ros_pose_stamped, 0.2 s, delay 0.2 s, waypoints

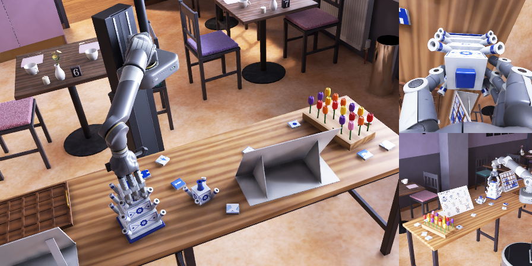R 506 -585 210, 1 0 -100, 92 -39 1, 81, tips 0 -53 178, 30 60 181, 0 51 181, -30 58 182. Base. Camera 1495 -1247 1296, -53 59 -60, 79 60 -10
pose: {position: {x: 0.5059, y: -0.5851, z: 0.2097}, orientation: {x: 0.834, y: 0.551, z: 0.004, w: 0.002}}
gripper: {position: 0.0812}
thumb: {thumb_x: 0.0000, thumb_y: -0.0533, thumb_z: 0.1783}
index: {index_x: 0.0303, index_y: 0.0599, index_z: 0.1810}
middle: {middle_x: 0.0000, middle_y: 0.0511, middle_z: 0.1808}
ring: {ring_x: -0.0303, ring_y: 0.0582, ring_z: 0.1816}
base: {forward: 0.0000, left: 0.0000, turn_left: 0.000}

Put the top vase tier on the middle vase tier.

pose: {position: {x: 0.5065, y: -0.5852, z: 0.2077}, orientation: {x: 0.834, y: 0.551, z: 0.004, w: 0.000}}
gripper: {position: 0.1523}
thumb: {thumb_x: 0.0000, thumb_y: -0.0918, thumb_z: 0.1763}
index: {index_x: 0.0303, index_y: 0.1199, index_z: 0.1614}
middle: {middle_x: 0.0000, middle_y: 0.0903, middle_z: 0.1780}
ring: {ring_x: -0.0303, ring_y: 0.1237, ring_z: 0.1581}
